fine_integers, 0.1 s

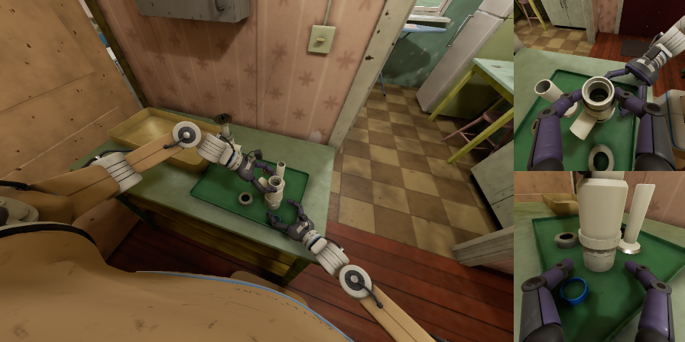R 407 57 35, 57 78 -26, 81 -59 0, 79, tips 0 -48 146, 0 47 146. L 430 99 148, 21 -77 -61, -96 -26 0, 40, tips 0 27 146, 0 -29 146. Base. Head 21 50. Camera 89 29 625, 60 23 -77, 36 -93 0
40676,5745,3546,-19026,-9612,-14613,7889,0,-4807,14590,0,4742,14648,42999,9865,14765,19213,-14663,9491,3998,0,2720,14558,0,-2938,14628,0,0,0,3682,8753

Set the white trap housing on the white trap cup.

40670,5759,3557,-19024,-9613,-14614,7919,0,-4796,14594,0,4784,14647,43055,9816,13915,19218,-14662,9499,2546,0,612,13810,0,402,13353,1,-15,0,3680,8753
